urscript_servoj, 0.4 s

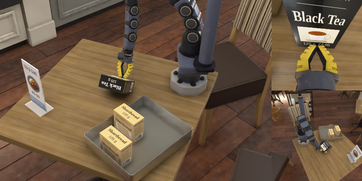R joints 15 15 9 36 -51 -5 -45, 291 21 810, 15 37 -92, 93 -37 1, 0. Camera 194 1267 1776, 3 -76 -65, -100 -4 1
servoj([0.2579, 0.2541, 0.1563, 0.6346, -0.8969, -0.0795, -0.7863])
rq_move(255)

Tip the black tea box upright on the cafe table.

servoj([0.3395, 0.2893, 0.2000, 0.6284, -1.0111, -0.0927, -0.8484])
